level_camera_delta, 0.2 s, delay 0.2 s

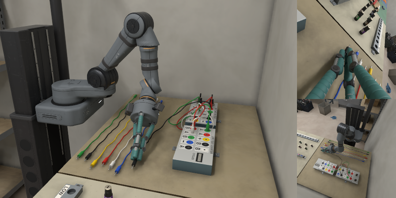R -38 486 735, -16 54 -83, -17 -84 -52, 9. Base. Camera 1340, 0 36 93, 100 -1 0

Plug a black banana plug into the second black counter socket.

R518423505516531465491 B500500500
